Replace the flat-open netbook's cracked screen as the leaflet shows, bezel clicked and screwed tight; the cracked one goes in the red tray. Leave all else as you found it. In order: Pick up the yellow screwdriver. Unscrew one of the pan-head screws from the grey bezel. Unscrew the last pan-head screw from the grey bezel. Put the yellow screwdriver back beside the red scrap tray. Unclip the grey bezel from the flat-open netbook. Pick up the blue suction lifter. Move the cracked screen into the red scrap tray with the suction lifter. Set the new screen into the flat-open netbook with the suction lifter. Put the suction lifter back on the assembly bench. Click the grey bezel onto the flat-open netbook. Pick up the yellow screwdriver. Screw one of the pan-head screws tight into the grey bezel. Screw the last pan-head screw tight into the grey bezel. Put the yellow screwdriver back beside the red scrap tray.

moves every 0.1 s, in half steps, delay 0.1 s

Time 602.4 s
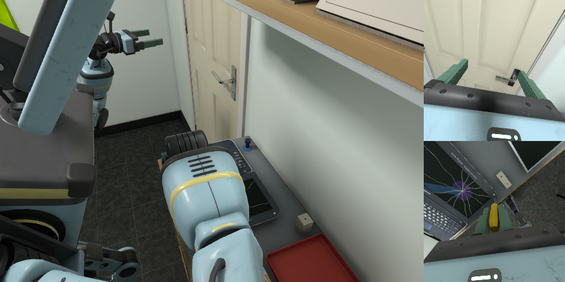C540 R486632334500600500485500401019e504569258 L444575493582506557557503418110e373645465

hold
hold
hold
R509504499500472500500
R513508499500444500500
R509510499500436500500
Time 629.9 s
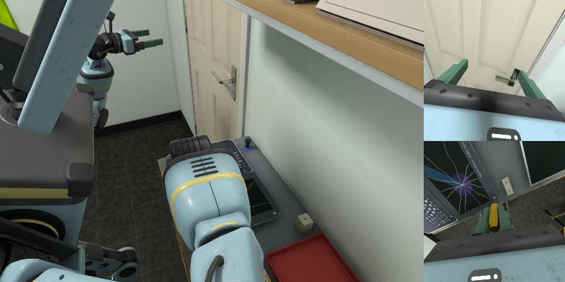C540 R488634334500600500524500403019e503567258 L444575493582506557557503418110e373645465

R502502501501384498500
R502502501501384498500
R500502500501386498500e504516501
R500502500501386498500
R500502500501386498500e502508501
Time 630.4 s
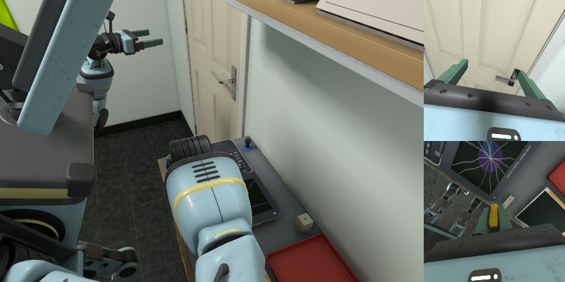C540 R488634334500600500594500466019e504571258 L444575493582506557557503418110e373645465

R500502500501386498500
R500502500501386498500
R500502500501386498500e503514497
R500502500501386498500
R500502500501386498500e502510501
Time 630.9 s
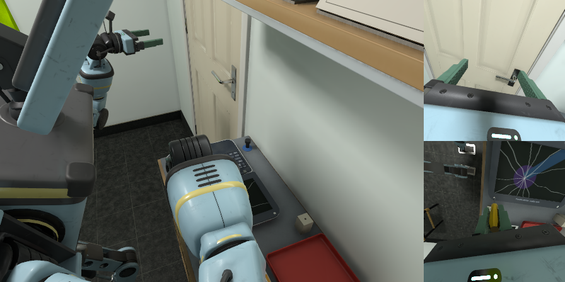C540 R488634334500600500566500575019e505574257 L444575493582506557557503418110e373645465

R500502500501384498500
R500502500501384498500
R501502498501386498500e503510499
R501502498501386498500
R501502498501384498500
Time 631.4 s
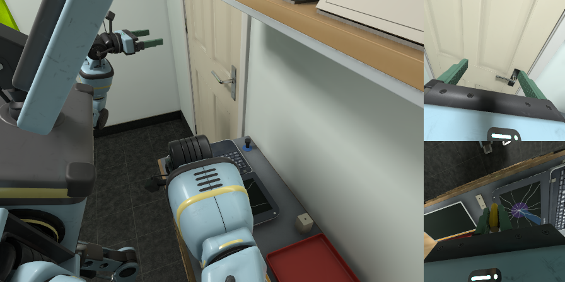C540 R488634334500600500474500597019e505577257 L444575493582506557557503418110e373645465

R501502498499384497500e503510499
R500502500499394497500
R500494500498440499500
R500488500500494500500
R500490500500550500500e498488499
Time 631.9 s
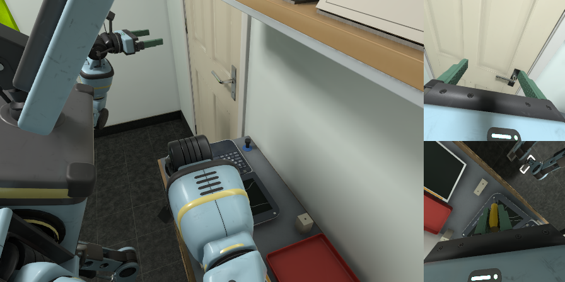C540 R488634334500600500404500528019e506580257 L444575493582506557557503418110e373645465

R500496500499592502500e497484501
R500498500499610502500
R499498502501612503500e496486500
R499500502501614503500
R500500500499614502500
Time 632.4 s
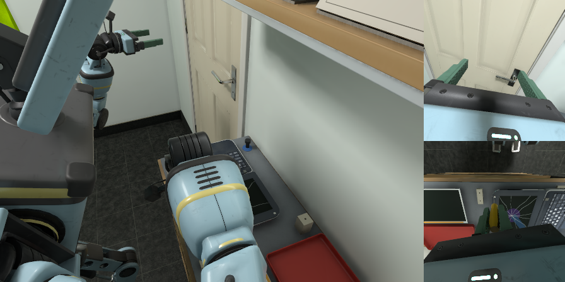C540 R488633334500600500452500588019e505576257 L444575493582506557557503418110e373645465

R502500501499612502500e497488503
R501500503500614500500
R499500502500614500500e497484503
R500498500499614502500
R500500500501612503500e495484496
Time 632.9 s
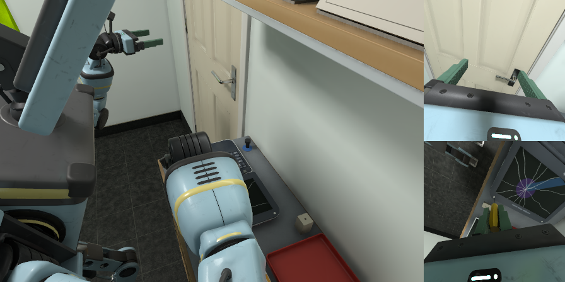C540 R488633334500600500546500589019e504573258 L444575493582506557557503418110e373645465

R503500499499614502500
R502498501499614502500
R500500500499614502500e496484500
R500500500500614500500
R500500500500614500500
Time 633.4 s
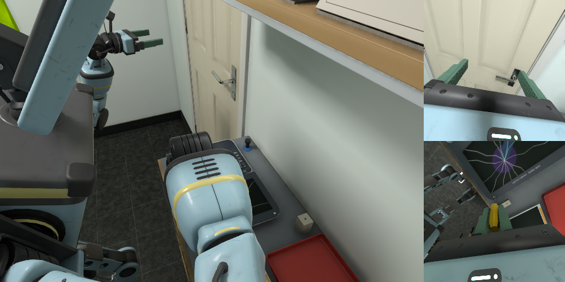C540 R488633334500600500600500490019e503569257 L444575493582506557557503418110e373645465

R500500500499614502500e496484500
R501502498499612502500
R501502498499614502500e494482500
R500502500499612502500
R500502500499614502500e494480500
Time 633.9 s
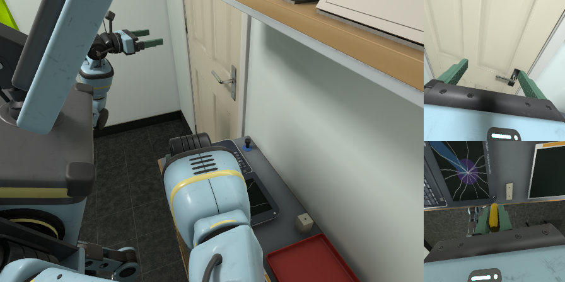C540 R488633334500600500548500412019e502565258 L444575493582506557557503418110e373645465

R498504499499604502500
R498502499500564500500
R500500500500522500500
hold
hold
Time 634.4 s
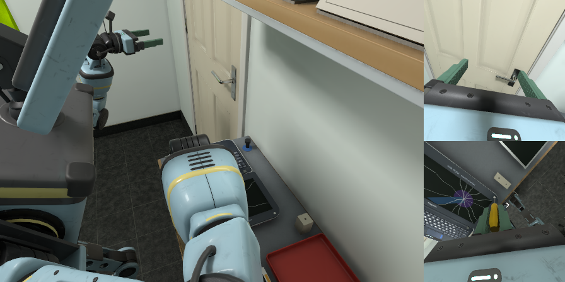C540 R488634333500600500467500405019e501562258 L444575493582506557557503418110e373645465

R500504500
R500508500
hold
hold
R500502500500452500500
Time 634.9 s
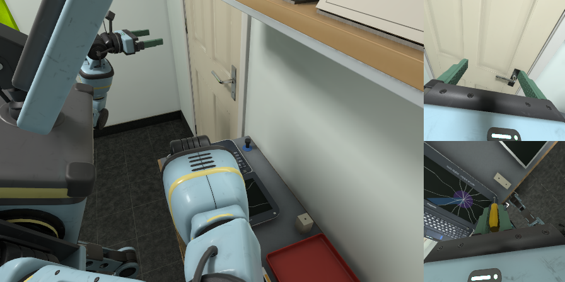C540 R488634333500600500467500405019e501562258 L444575493582506557557503418110e373645465

R500502500501404498500e505516498
R500502500501386498500
R500502500501384498500e505516498
R500502500501386498500
R500502500501384498500e504516500
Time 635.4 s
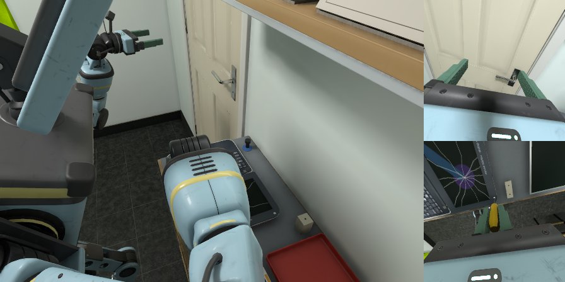C540 R488634334500600500534500406019e502566258 L444575493582506557557503418110e373645465

R500502500501386498500
R500502500501386498500e504516501
R500502500501384498500
R500502500501384498500e503514503
R500502500501386498500
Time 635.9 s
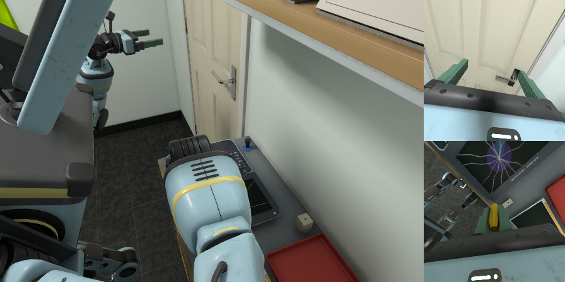C540 R488634334500600500600500498019e504570257 L444575493582506557557503418110e373645465

R500502500501386498500e502510501
R500502500501386498500
R500502500501384498500
R500502500501386498500e503514503
R500502500501386498500
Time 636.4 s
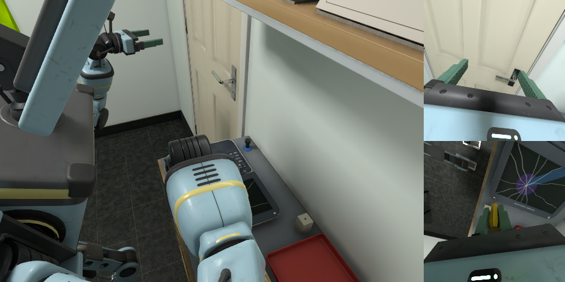C540 R488634334500600500548500588019e504574257 L444575493582506557557503418110e373645465

R500502500501384498500e502510501
R501502498501384498500
R501502498501386498500e503510499
R501502498501388498500
R500502500499386497500
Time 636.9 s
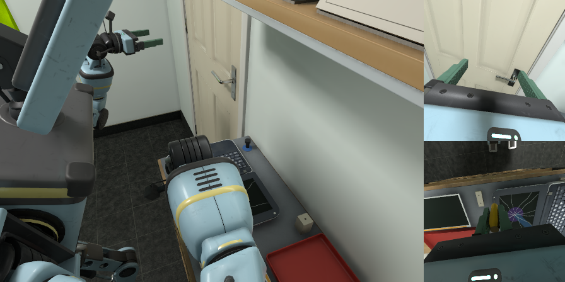C540 R488634334500600501444500583019e505577257 L444575493582506557557503418110e373645465

R500502500499394497500e502506505
R501494498500440500500
R501488498500494500500
R500490500498550499500
R499496502499592502500
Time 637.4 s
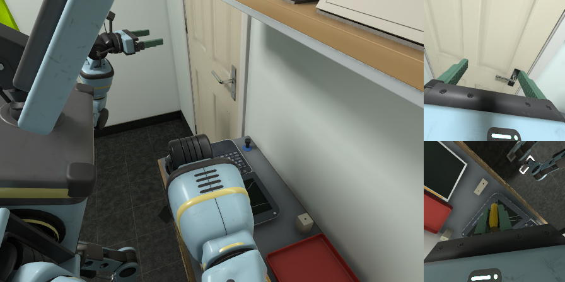C540 R488633333500600501404500528019e505578257 L444576493582506557557503418110e373645465

R499498502499610502500e498488499
R500500500499614502500
R499500502501612503500e495482502
R499500502501612503500
R501498503499614502500
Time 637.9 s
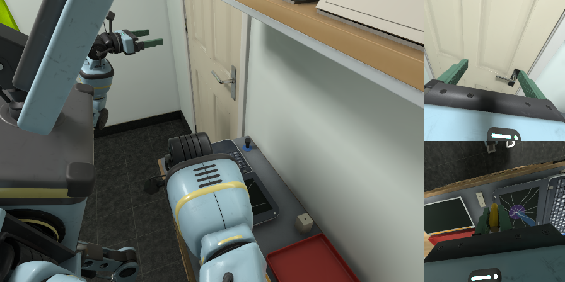C540 R488633334500600500472500596019e505574257 L444575493582506557557503418110e373645465

R502500501499614502500e497488503
R502500501500612500500
R500500500500612500500e496484500
R500500500499614502500
R500498500499612502500e496484500
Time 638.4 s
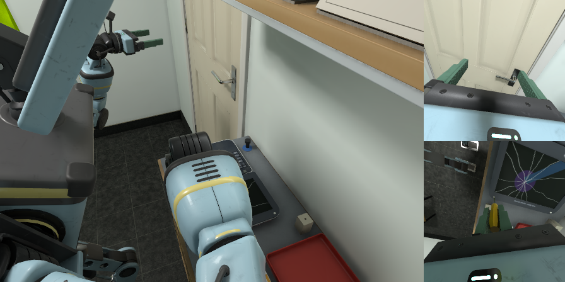C540 R488633334500600500572500569019e504571257 L444575493582506557557503418110e373645465

R500498500499612502500
R500500500500614500500e494480498
R502500501500614500500
R500500500499614502500
R500500500501614503500e494484500
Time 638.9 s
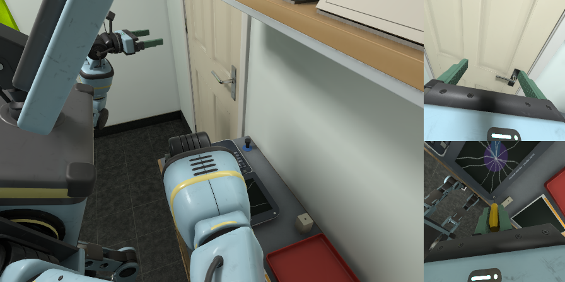C540 R488633334500600500595500470019e503566258 L444575493582506557557503418110e373645465

R501502498499614502500
R501502498499612502500e493482502
R500502500499612502500
R500502500499614502500
R500502500499606502500e494482504
